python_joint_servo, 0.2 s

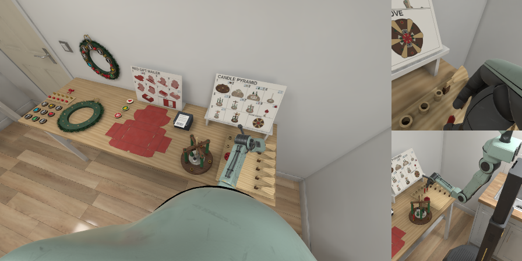R joints 9 15 82 -26 -65 73, 689 -161 90, 32 12 -94, 33 -94 0, 15, tips 19 32 148, 20 81 150, 8 52 90, -13 48 79. Torso joints 784. Base. Camera 100 22 936, 57 18 -80, 30 -95 0
arm.servo_j([0.160, 0.259, 1.434, -0.455, -1.128, 1.266])
arm.gripper.move(0.015)
arm.move_thumb(0.019, 0.032, 0.148)
arm.move_index(0.020, 0.081, 0.150)
arm.move_middle(0.008, 0.052, 0.090)
arm.move_ring(-0.013, 0.048, 0.079)
torso.move(0.784)
base.move(0.000, 0.000, 0.000)

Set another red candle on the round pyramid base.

arm.servo_j([0.161, 0.257, 1.387, -0.467, -1.081, 1.291])
arm.gripper.move(0.008)
arm.move_thumb(0.020, 0.036, 0.148)
arm.move_index(0.021, 0.075, 0.150)
